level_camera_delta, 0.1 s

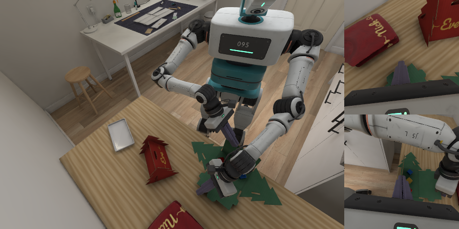R 214 640 333, 49 76 -42, -66 1 -75, 1. L 55 749 168, -51 85 -15, -28 0 96, 0. Base. Camera 775, -7 78 62, 100 9 0

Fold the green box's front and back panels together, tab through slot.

R499500499500500500499 L505491506500510501500 B500500500
